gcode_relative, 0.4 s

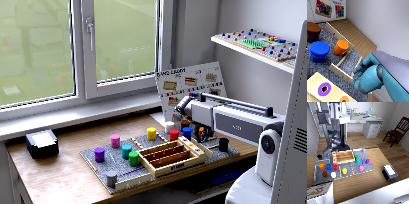R 605 -309 72, 1 1 -100, -21 -98 -1, 12, tips 15 34 122, 24 61 123, 7 61 123, -8 31 79, -18 32 70. Base. Camera -386 1012 1000, 64 -65 -41, -70 -71 3

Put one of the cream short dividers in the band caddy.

G91 G1 X-0.8 Y-0.1 Z-16.9 A0.0 B0.0 C0.0 S12.5
